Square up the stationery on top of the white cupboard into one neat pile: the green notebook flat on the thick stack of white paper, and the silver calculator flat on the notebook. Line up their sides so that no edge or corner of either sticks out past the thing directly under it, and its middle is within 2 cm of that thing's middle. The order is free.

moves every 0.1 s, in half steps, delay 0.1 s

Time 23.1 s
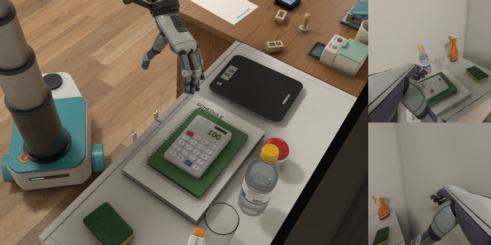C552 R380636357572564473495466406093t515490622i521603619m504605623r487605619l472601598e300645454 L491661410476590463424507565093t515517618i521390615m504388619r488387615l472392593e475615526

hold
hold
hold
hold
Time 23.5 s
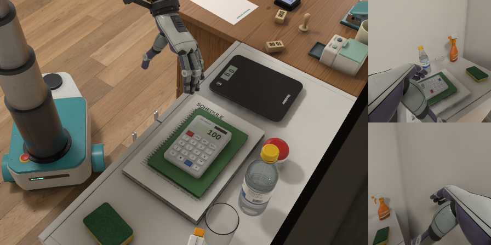C552 R380636357572564473495466406093t515490622i521603619m504605623r487605619l472601598e300645454 L491661409476590463424507565093t515517618i521390615m504388619r488387615l472392593e475615525

hold
hold
hold
hold
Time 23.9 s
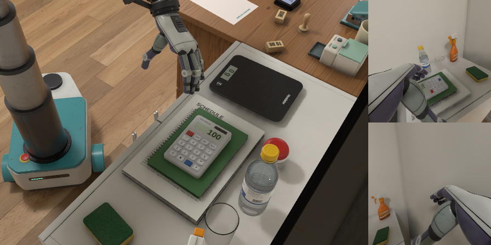C552 R380636357572564473495466406093t515490622i521603619m504605623r487605619l472601598e300645454 L491661409476590463424507565093t515517618i521390615m504388619r488387615l472392593e476615525

hold
hold
hold
hold
hold
hold
hold
hold
L499498502
hold
hold
hold
hold
hold
hold
hold
hold
hold
hold
hold
hold
hold
hold
hold
hold
hold
hold
hold
hold
R500500500
R501500498
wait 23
R499498504
hold
R497500497
hold
hold
hold
hold
hold
hold
hold
hold
hold
hold
hold
hold
hold
hold
R502498504
hold
hold
hold
hold
hold
hold
R500498500 L500500500
hold
hold
hold
hold
hold
hold
hold
hold
hold
hold
hold
hold
R499500502
hold
L499498502
R500500500
R498500499
hold
hold
L500500500
hold
L500498503
L500498503
hold
hold
hold
hold
hold
hold
hold
hold
hold
hold
R500498503
L500500500
L500500500
hold
hold
hold
R500500500
R497500500
hold
R499498502
hold
hold
hold
hold
hold
hold
hold
hold
hold
hold
L500500500
R500498503
L500498500
hold
L498500499
done
